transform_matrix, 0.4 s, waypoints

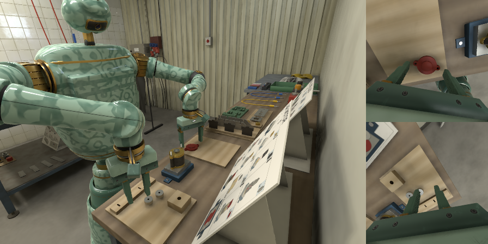R 491 -211 83, 0 0 -100, -39 -92 0, 36. L 424 160 43, 0 0 -100, -45 -89 0, 84. Base. Camera 811 -444 433, -53 76 -38, 83 56 -5
right matrix: 0.921 -0.390 -0.001 0.491 -0.390 -0.921 0.002 -0.211 -0.002 -0.002 -1.000 0.083; gripper: 0.036
left matrix: 0.891 -0.455 -0.001 0.424 -0.455 -0.891 -0.001 0.160 -0.001 0.001 -1.000 0.043; gripper: 0.084
base: 0.000 0.000 0.000

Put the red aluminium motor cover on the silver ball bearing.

right matrix: 0.935 -0.354 -0.001 0.492 -0.354 -0.935 0.000 -0.214 0.000 0.001 -1.000 0.072
left matrix: 0.891 -0.454 -0.002 0.424 -0.454 -0.891 -0.001 0.161 -0.001 0.001 -1.000 0.043
